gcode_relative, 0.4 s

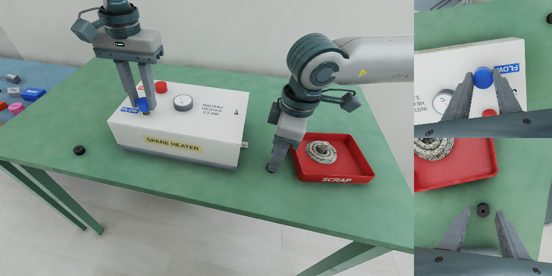R 421 -227 864, 0 0 -100, -86 51 0, 45. L 561 87 970, 0 0 -100, 36 93 0, 34. Camera 134 -12 1279, 68 -9 -73, -14 -99 0

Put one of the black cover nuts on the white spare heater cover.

T1 G91 G1 X0.4 Y-0.6 Z-19.3
T2 G91 G1 X0.5 Y-0.6 Z-15.2 A0.0 B0.0 C0.0 S24.3
